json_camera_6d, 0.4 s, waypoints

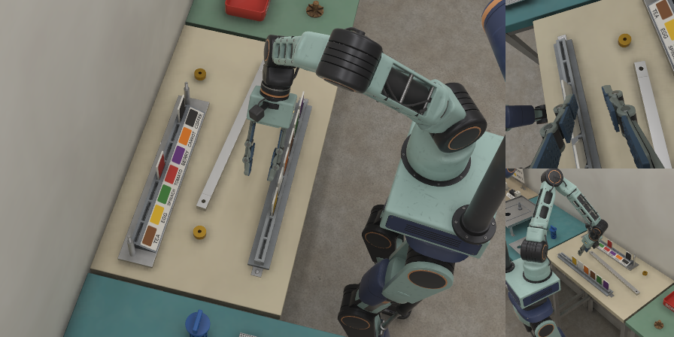R 17 -2 1888, -16 86 48, -97 -23 10, 41. Base. Camera 2585, 3 -52 -85
{"arm": {"position": [0.017, -0.002, 1.888], "rotation": [-0.196, 0.453, -0.870, -0.968, -0.232, 0.097], "gripper": 0.041}, "base": [0.000, 0.000, 0.000]}

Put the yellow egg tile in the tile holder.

{"arm": {"position": [0.053, 0.035, 1.872], "rotation": [-0.196, 0.444, -0.874, -0.968, -0.227, 0.102], "gripper": 0.041}, "base": [0.000, 0.000, 0.000]}
